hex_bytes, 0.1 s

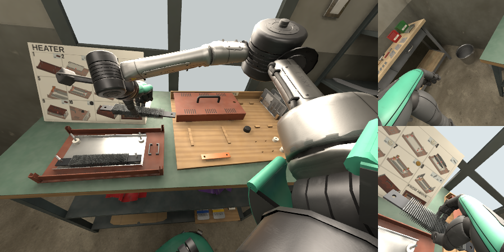R -147 296 371, 2 99 15, 4 -15 99, 31, tips 15 23 124, 23 69 125, 6 69 125, -10 42 56, -22 42 51. L -525 281 -76, 0 100 -1, 92 -1 -40, 96, tips 15 12 123, 21 -106 124, 4 -106 125, -13 -107 122, -28 -104 102. Base. Head -35 37. Camera 447, 6 70 71, 100 -9 0

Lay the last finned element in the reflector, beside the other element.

95B78984480081079AD4D800800800800800800800800800800800800800800800800800800800800800000800800800800800800800800800800800800800800800800800800800800
